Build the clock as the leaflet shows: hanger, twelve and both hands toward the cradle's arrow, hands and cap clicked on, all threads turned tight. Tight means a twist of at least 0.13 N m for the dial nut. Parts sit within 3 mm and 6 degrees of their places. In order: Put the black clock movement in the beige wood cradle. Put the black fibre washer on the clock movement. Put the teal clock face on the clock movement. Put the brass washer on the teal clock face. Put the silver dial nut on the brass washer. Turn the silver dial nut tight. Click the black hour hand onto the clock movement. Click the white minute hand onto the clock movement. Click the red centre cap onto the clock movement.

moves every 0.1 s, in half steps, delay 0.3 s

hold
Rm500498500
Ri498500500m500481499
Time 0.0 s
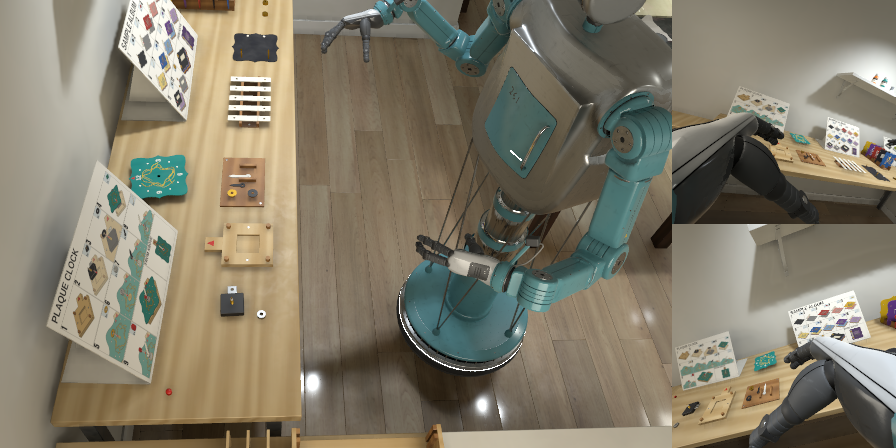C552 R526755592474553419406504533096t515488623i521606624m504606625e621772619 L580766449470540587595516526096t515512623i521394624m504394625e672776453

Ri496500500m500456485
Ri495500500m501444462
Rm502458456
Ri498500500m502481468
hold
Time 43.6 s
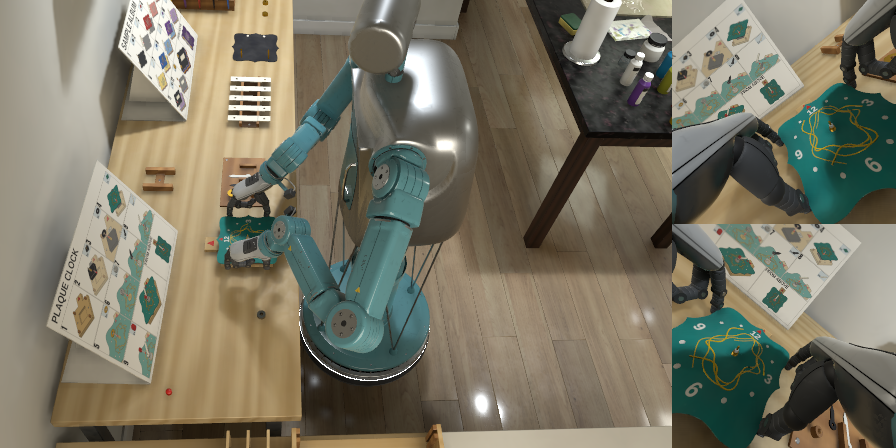C552 R467826506500599489400500494050t513499624i514594625m506534576e512805578 L469826466499599511600500506050t513501624i514406625m506466576e530773398

R500500518 L501500480
R498502516502500500500
R499500506 L499500494
hold
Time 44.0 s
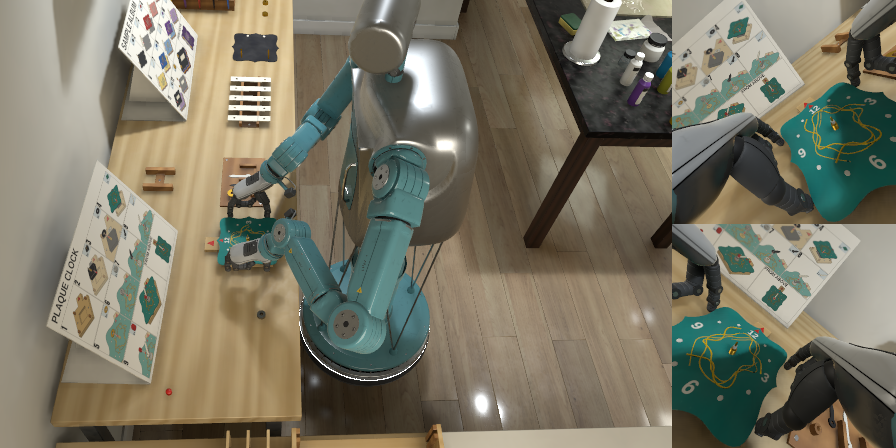C552 R467826508500599489400500494050t515499624i515594625m506534576e512805579 L470826464499599512600500506050t515501624i515406626m506466576e531772397

hold
R500496500t500501500m500503499 L500496500
R497480505500496500500t500505499i500494498m501509498 L500478498504500501500
R491466512502488500500t500509494i500488489 L499462494510500500500
R479472528506470501500t500512486i500488485 L499460487527500500500
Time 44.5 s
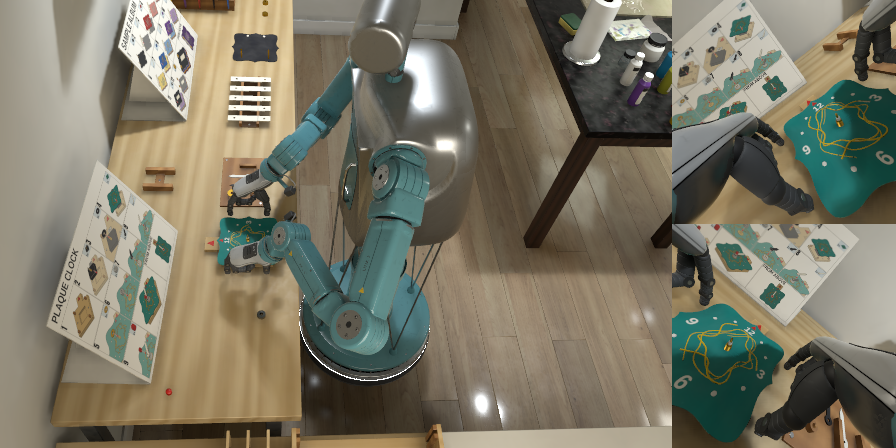C552 R467826509500599490400500494050t515499624i515594625m506534576e513805581 L470826463499599512600500506050t515501625i515406626m506466576e532770396

R469486542508452502500t501511484i501490485 L501466480545500503500
R463494549508444502500t501510488i501490492 L502470476555500503500
R463496551508442502500t500502497i500501500 L501474478553502503500
R463496549508444502500t500503499i500500501m500500498 L498494483534500502500
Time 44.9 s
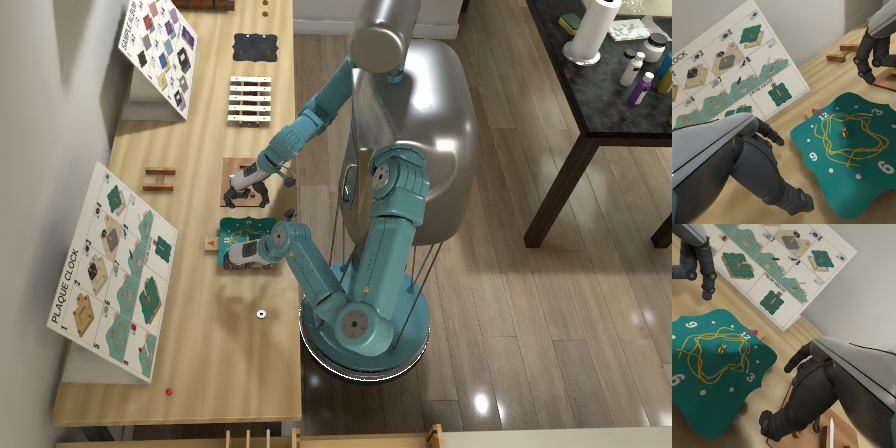C552 R464821512501600492401499483038t515509619i515582616m506543574e509803584 L470820462499598521600500506050t515501625i515406626m506466576e535764392

R464498545505448503500t500502499i500497499m499500500 L498514491516500502500
R476512531503466503500i500498497 L500516498
R490524514500486500500i500499498m500500501
R499518504i500499499
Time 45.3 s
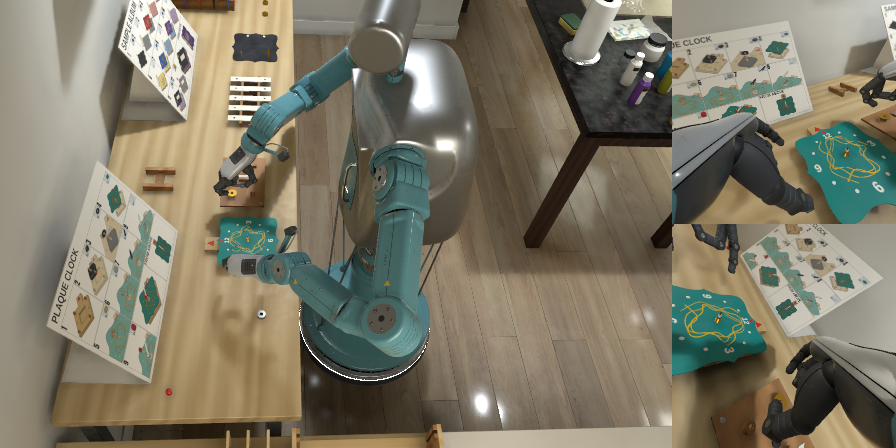C552 R457820523501600499417500444029t516516609i516578610m506543574e503796601 L470815459497585552600500506050t515501625i515406626m506466576e545750387

R500506500500500500500t500502499i500496499m500500499
R500502500i500498500m500500501
Rm500501500
R500502500i500500501m500500501
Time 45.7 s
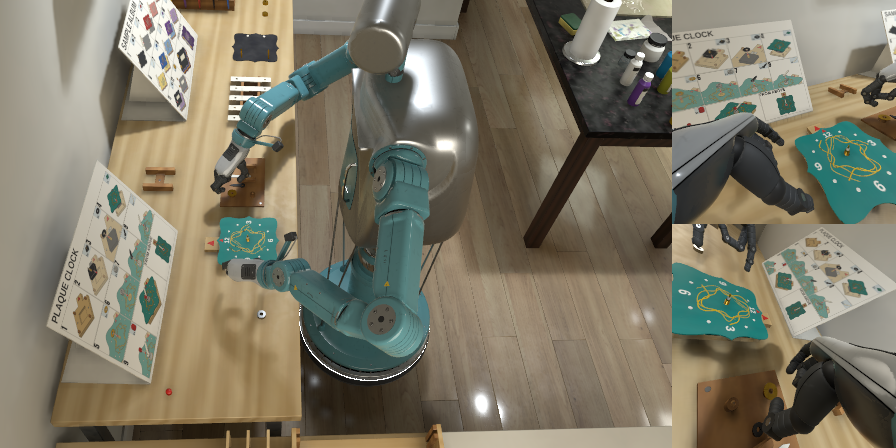C552 R454823527500600500427500431025t516519607i516575608m506543574e502794607 L470817459497584554600500505050t515501625i515406626m506466576e545751387

R500514500i500499500
R499528498t501502500i501496499m500500498
R499532498t501501501i500499500m500500499
R500526500i500501500m501500500
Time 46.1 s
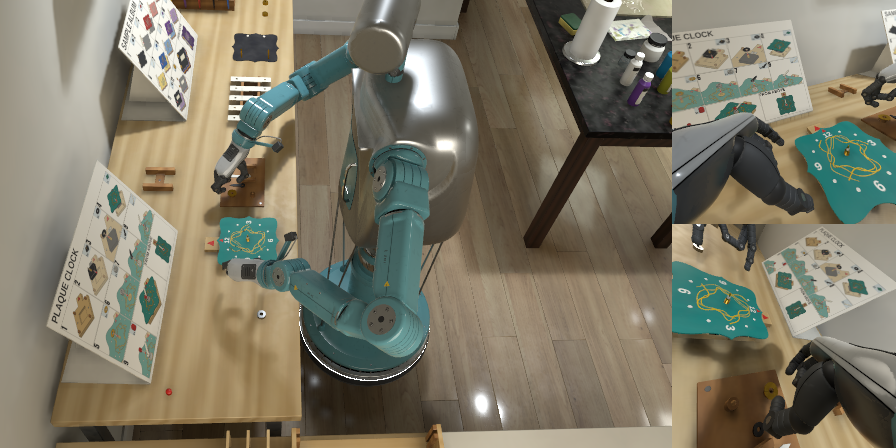C552 R453824527500600500427500432022t516521606i517573608m506544574e502794607 L470817459497584554600500505050t515501625i515406626m506466576e545751387

R502514500m500500501
hold
Rt500500499
hold
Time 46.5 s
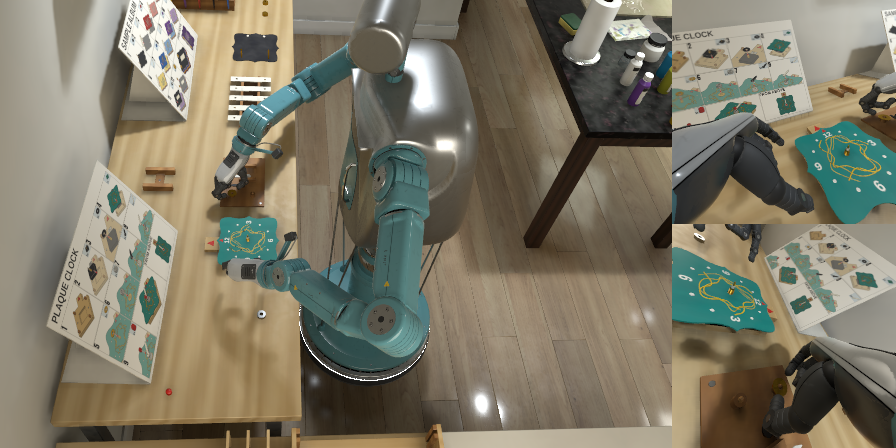C552 R453830527500600500427500432021t517522607i517571608m506543574e504795606 L470817459497584554600500505050t515501625i515406626m506466576e545751387

Rt500503499i500497500
Rt500505500i500495500
hold
Ri500495500
Ri500495500
Rt500501500i500495500
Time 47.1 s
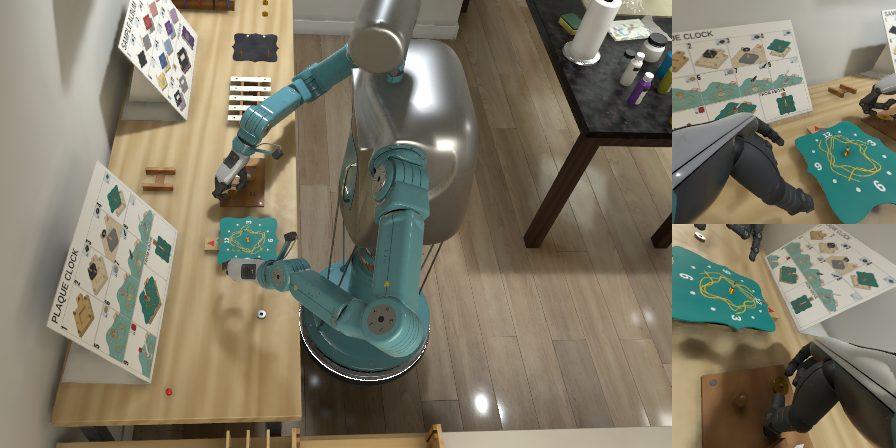C552 R454830527500600500427500432016t517525606i517569608m506544574e505796606 L470817459497584554600500505050t515501625i515406626m506466576e545751387

Rt501502500i501495500
Rt501503500i501495500
Ri500497500
Rt500501499i500498499
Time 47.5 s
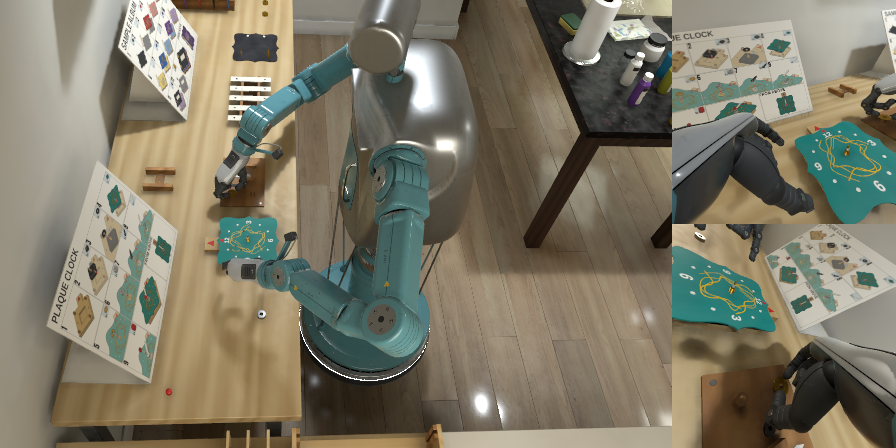C552 R454830527500600500427500432011t517527606i518564608m506544574e505796606 L470817459497584554600500505050t515501625i515406626m506466576e545751387

R500502500t500503498i501497497m500500497
hold
Rt500504499i501495498m500500497
Rm500500497
